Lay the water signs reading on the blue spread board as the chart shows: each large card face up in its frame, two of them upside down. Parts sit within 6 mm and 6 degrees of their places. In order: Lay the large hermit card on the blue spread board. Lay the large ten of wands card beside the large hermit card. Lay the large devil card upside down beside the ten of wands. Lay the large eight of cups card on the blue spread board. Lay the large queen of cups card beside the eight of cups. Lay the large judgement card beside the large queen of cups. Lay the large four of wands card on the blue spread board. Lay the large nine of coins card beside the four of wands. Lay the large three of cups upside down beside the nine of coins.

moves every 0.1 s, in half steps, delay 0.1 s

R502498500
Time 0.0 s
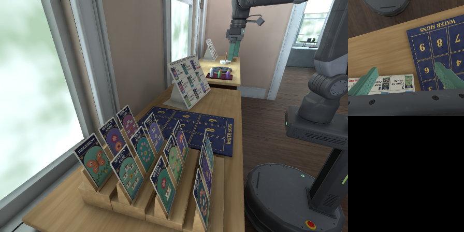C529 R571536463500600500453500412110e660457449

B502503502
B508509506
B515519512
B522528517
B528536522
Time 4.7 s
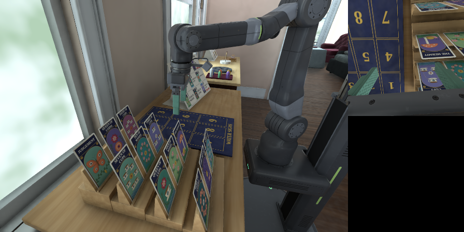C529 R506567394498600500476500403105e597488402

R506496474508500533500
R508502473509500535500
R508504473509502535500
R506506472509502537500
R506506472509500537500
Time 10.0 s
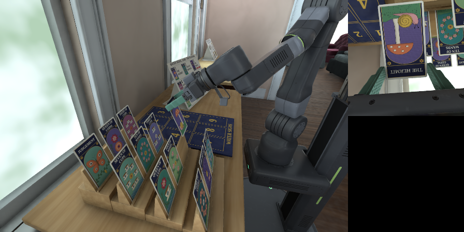C529 R497559388427566520473500404080e617485407

R454524575490502467500
R448540572492502467500
R447550568492502469500
R447556564492502471500
R448558556492502473500
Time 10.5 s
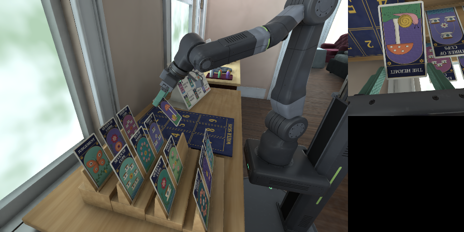C529 R484567407451586514472499404080e600487404

R457550543494502477500
R469538532497502484500
R485518517499502492500
R498504506
R504498500
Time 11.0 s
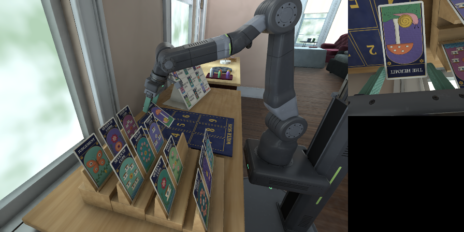C529 R473579418468594509470499405080e579493405

hold
hold
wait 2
R502496498
hold
hold
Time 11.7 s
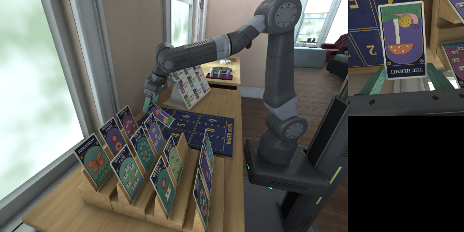C529 R474579418467594510470499405080e580493405

hold
R489518511498500494500
R472540524497500486500
R455562537496502480500
R447574540494502479500
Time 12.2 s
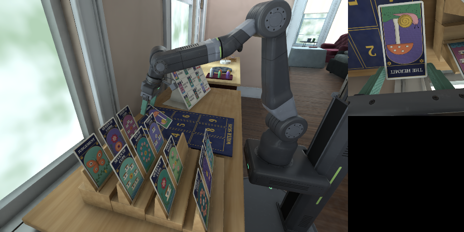C529 R469585421474596508469500405080e573496405

R445582538493500483500
R450580530497500488500
R460574523498500494500
R469564516500500498500
R483548511
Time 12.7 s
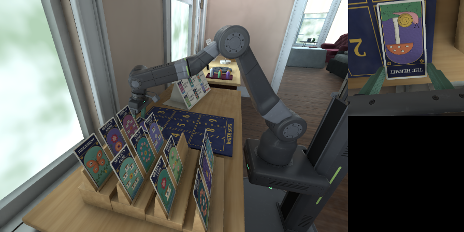C529 R456606429487599504469500405080e549512409

R492534505
R498516502
hold
hold
R502498500500500500507
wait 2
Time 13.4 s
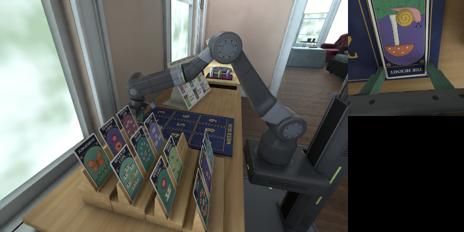C529 R454613430487599505469500405080e544517410

hold
hold
hold
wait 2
R502480500
R504456498
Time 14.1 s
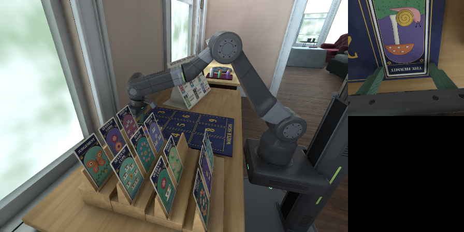C529 R454613430487599505469500405087e544517410

R512430495500500502500
R519414489502500504500
R528406480503500508500
R535408469503500514500
R541414457504498520500
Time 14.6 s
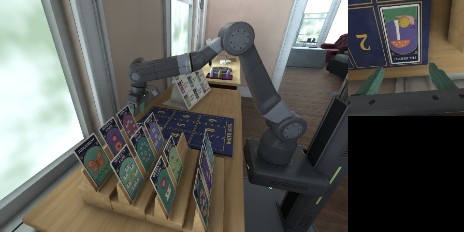C529 R457594428483598506469501405087e554508409

R544420449508498525500
R543428439508498527500
R543438431508498529500
R542448423508498529500
R538454417508498529500
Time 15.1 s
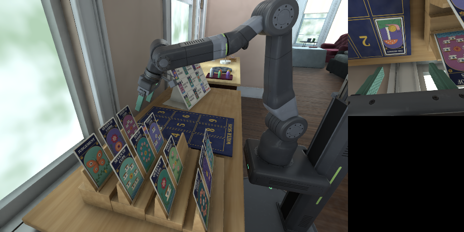C529 R468574413461591512470500404087e580493403

R535460410508498529500
R531468406508498531500
R527476404508498531500
R523484404508498529500
R516490401508498529500
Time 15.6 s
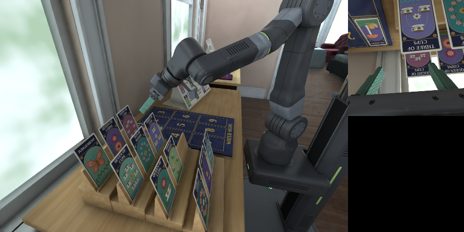C529 R477564388437576518472500404087e597488399

R512496401508496531500
R505508404506496529500
R501518412504498524500
R495524437503498514500
R493524465502500506500
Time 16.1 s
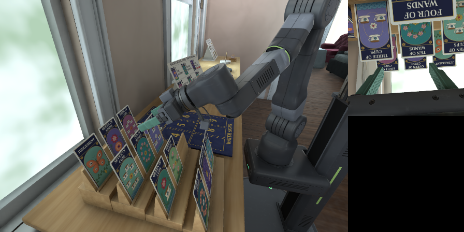C529 R480565361420556522474500403087e595490391

R493514487
R498504498500500502500
hold
hold
hold
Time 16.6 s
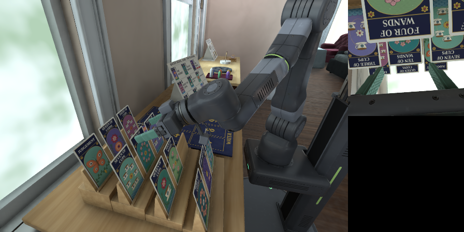C529 R478568356418553522474500403087e591492387

hold
R500500504
hold
R500498504
hold
R502498502
hold
R498504504
R488516505
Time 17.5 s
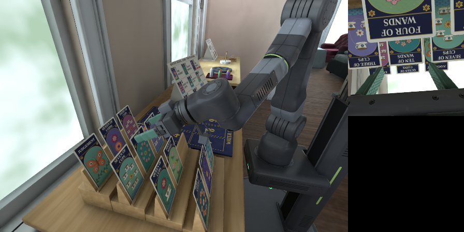C529 R478568357418553522474500403087e591492387

R479524506
R477526506
R481524507500498500500
R488518505
R494508506
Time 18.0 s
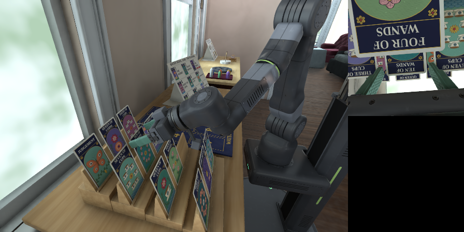C529 R473574358418553522474500403087e586494385

R498502504
hold
hold
R502498502500500500497
hold
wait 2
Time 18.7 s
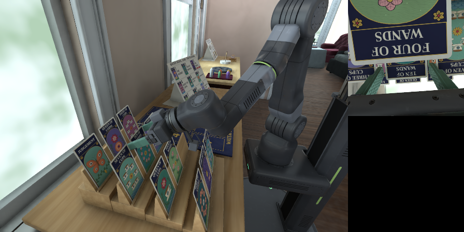C529 R472576358418553522475500403087e584494385

R502498500500500500497
hold
R502498502500500500497
hold
R502498502498500500497
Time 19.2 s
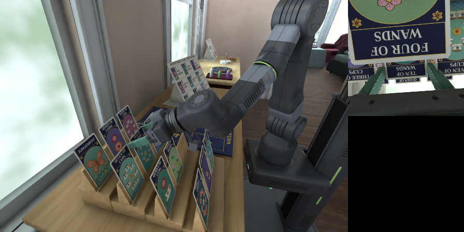C529 R472576358418553522475500403080e584494385

hold
R502500502500500500500
hold
hold
R500480502
R500458504
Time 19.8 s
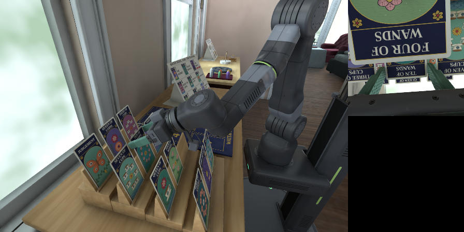C529 R472576358418553521475500403080e584494385

R499434510
R500418520498500498500
R503412534499502492500
R504418548497502488500
R505436563493502481500
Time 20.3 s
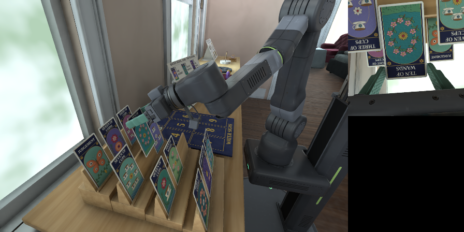C529 R472558362420556521474500403080e592491390

R508454575492502473500
R508478585492502469500
R507496589492502467500
R505512593490502467500
R503522594490502469500
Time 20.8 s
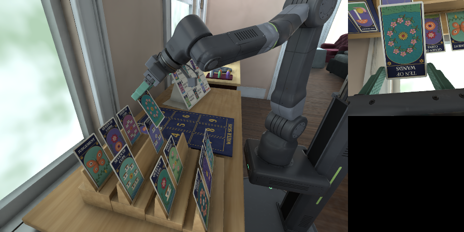C529 R473548383436575518473500404080e597488398

R499534596492502471500
R497542594492502471500
R493546592492504471500
R491550590494504473500
R489554585494502473500
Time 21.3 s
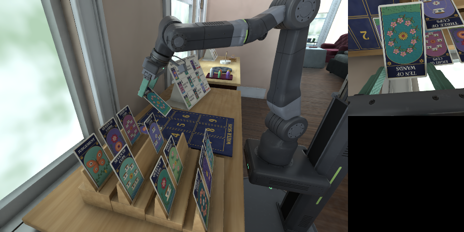C529 R473558408459591511471499404080e588491403

R490556583494502473500
R488560579494502475500
R486560573494502477500
R489550559495502482500
R493538544497502486500
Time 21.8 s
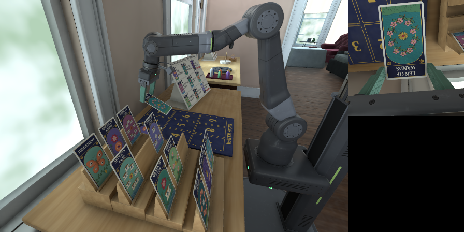C529 R469574430482598505469499405080e569498410

R496520522
R500506506500500498500
hold
hold
hold
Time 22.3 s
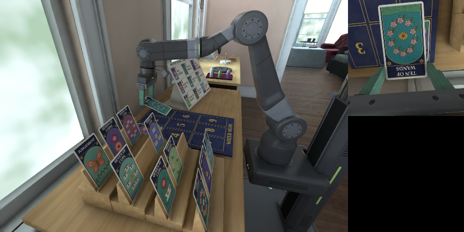C529 R468580436489599504469500405080e562502412

hold
R502498498
hold
R502498498
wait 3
R497516516498500496500
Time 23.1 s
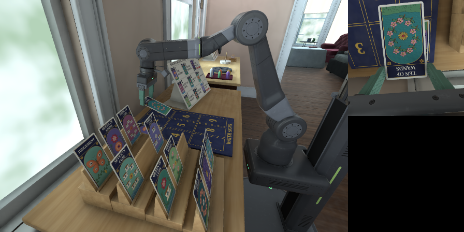C529 R468580436489599504469500405080e562502412

R491536533497500492500
R486560551495500488500
R484574557495500488500
R484582555497500492500
R485582545498500496500
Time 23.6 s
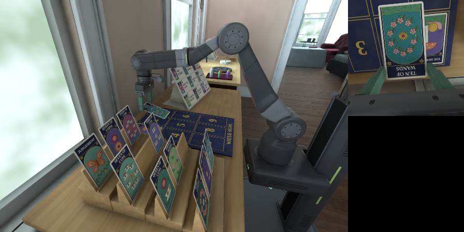C529 R464594447498600500469499405080e552510418

R490574531
R494564520
R499548510
R500532504
R500516500
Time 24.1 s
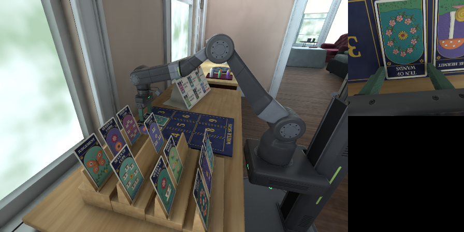C529 R462612453499600500469499405080e543519423

hold
hold
R502498500
R502498500500500500507
hold
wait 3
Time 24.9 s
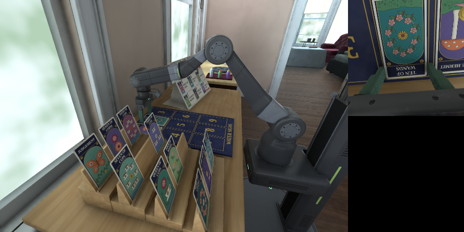C529 R462613453499600500469499405082e542520423

hold
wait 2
R507480492500498500500
R511460483500494500500
R523442464502478502500
R536434445502462504500
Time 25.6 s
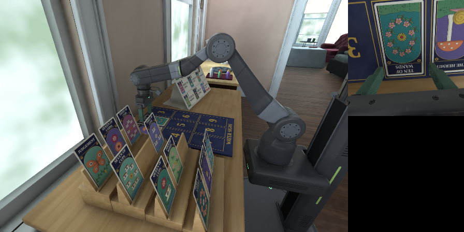C529 R463609452499600500471499404087e545517422

R545432431503446508500
R548438425507434511500
R550444424511428513500
R550448424513426513500
R550452422515426515500
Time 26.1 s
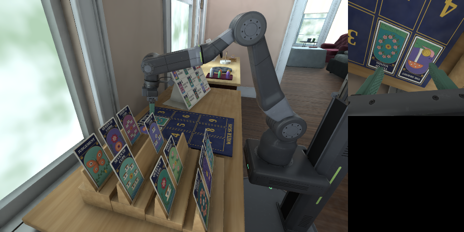C529 R474592433490599503523505403087e564501412

R550456420517428515500
R554458418519430515500
R555458416521432516500
R557460414525432514500
R557464412527434512500
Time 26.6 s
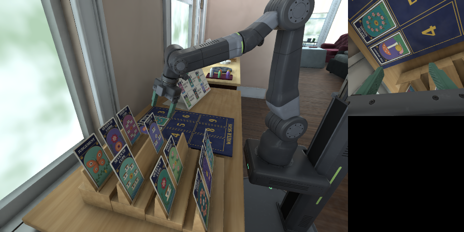C529 R488580411472596508576527441087e590490404

R557468410529434512500
R557472410533434513500
R557476412535436513500
R557478412537438511500
R555482414539438509500
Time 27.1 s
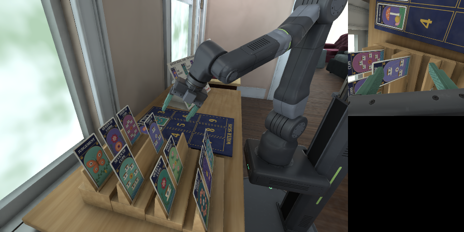C529 R503572386454588513589545508087e611486404

R553486416541440509500
R548492419545440509500
R546496421548442508500
R546500423550444508500
R544508425551448510500
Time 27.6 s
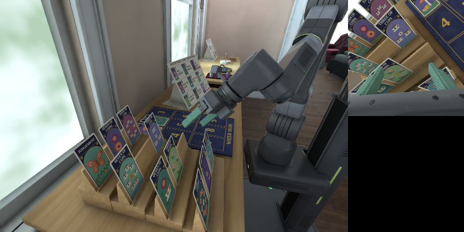C529 R517569363438577517562534571087e617485405

R540518425551454510500
R536528429545460509500
R520536451530476506500
R504536478512490503500
R498524494
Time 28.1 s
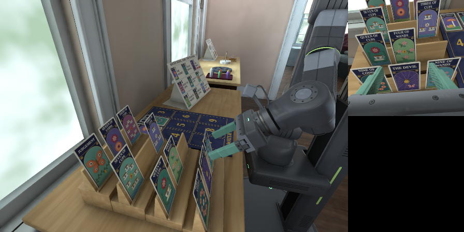C529 R527574344425563520527501596087e613486395

R498508502500500500500
hold
R500500502
hold
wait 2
R498500504
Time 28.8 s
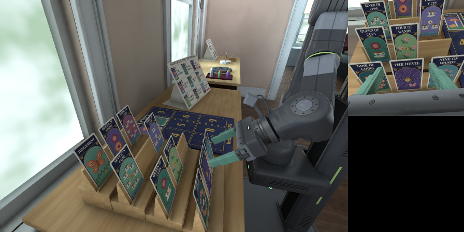C529 R527577343424562520525500597087e612487392

hold
hold
hold
R492510505500500502500
R483522509
R479530508
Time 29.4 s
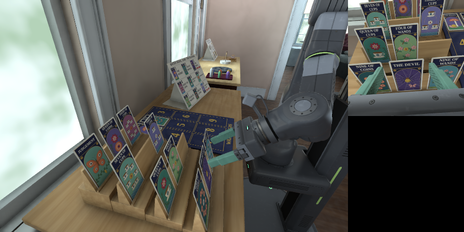C529 R526578344424562520526500597087e611487391

R479528510
R483522509
R490514505
R496506504
hold
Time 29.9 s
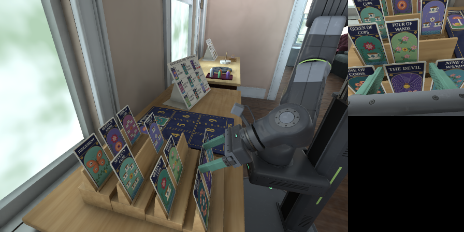C529 R521585345424562520526500597087e607488387

hold
R502498502500500500497
hold
R500500502
hold
R500500502500500500497
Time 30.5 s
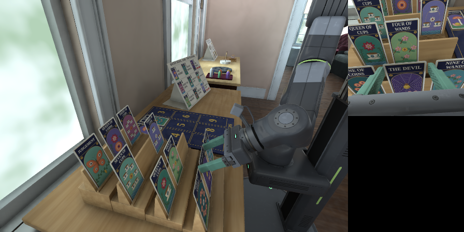C529 R521585346424561520526500597084e607488387

hold
R500498502500500500497
hold
R500500502500500502497
hold
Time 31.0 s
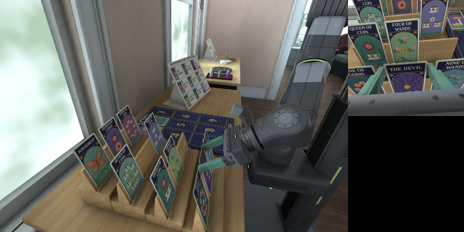C529 R521585346424561520526500597080e606488387

hold
hold
R500478502
R498452504498500500500
R495422510496502500497
R495404518492508499500
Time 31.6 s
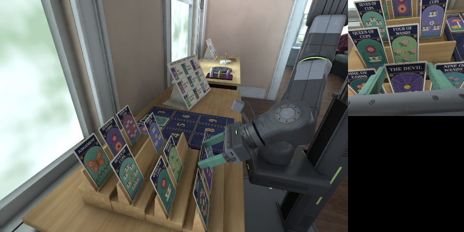C529 R521580346423561520525500597080e608488390

R495402534478520500500
R496412548462532501500
R496436556450542502500
R497462560444550502500
R495484564442554500500
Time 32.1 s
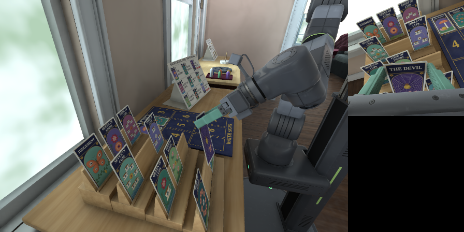C529 R519557355428566519546525585080e619485406

R493496566444556500500
R493506570446556498500
R490512575448558498500
R488520583450560498500
R485528587452560498500
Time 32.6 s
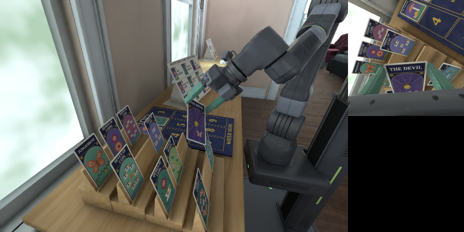C529 R518557374438577517578557527080e625485414

R485536593454562498500
R483540597456562497500
R480544599458562497500
R478546599460564497500
R476550598464564495500
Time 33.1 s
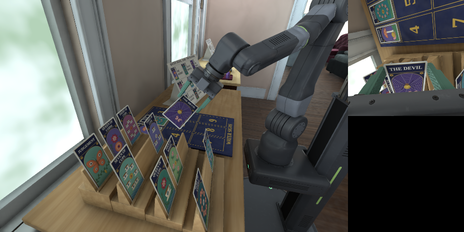C529 R513567399449585514574551456080e626485412

R475550596466560495500
R480544581474552496500
R485532561482538497500
R494516532490520497500
R497504510
